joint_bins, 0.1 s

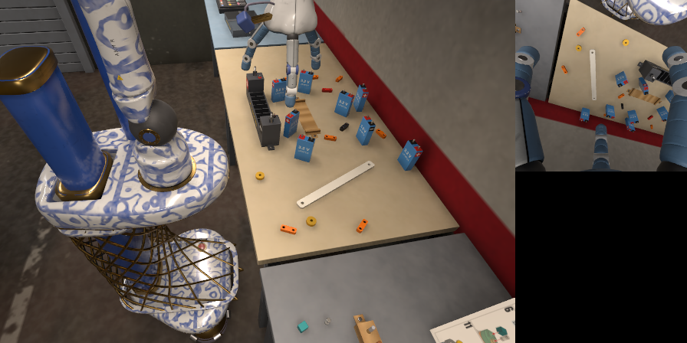R joints 2 -10 -8 93 -1 96 -100, 351 -61 1305, 0 0 -100, 0 100 0, 142, tips 0 -82 147, 71 41 147, -71 41 147. Torso joints 585. Base. Camera 252 -571 1607, 7 66 -75, 100 -8 3

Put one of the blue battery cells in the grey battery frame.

128 129 128 128 128 127 130 255 128 130 128 126 127 128 130 127 128 128 128 128 128
